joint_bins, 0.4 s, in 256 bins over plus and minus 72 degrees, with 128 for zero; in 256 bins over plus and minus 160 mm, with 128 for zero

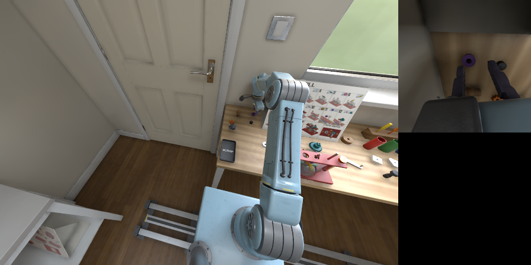R joints -1 57 2 65 -32 67 68, 724 -9 54, 4 -17 -99, -97 -23 0, 39. Torso joints 461. Base. Camera 12 202 660, 58 14 -80, 23 -97 0

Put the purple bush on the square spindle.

128 131 128 122 127 131 123 139 128 128 128 128
